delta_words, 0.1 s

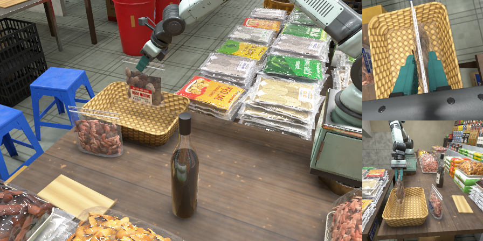R -140 532 1054, -52 82 24, 42 1 91, 21. Camera 757, 0 59 81, 100 0 0

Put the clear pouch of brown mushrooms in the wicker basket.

R left 11 down 37 away 6 ccw 1 close 21
